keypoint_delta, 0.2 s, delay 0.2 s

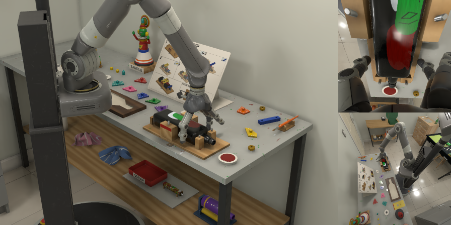R 103 899 1627, 0 100 0, 72 0 69, 127, tips 0 -77 176, 30 123 159, 0 74 178, -30 123 159. Base. Camera 950, 0 45 89, 100 1 0

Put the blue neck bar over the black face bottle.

R500454500499501495503501503t500500500i500502498m500500500r500502498
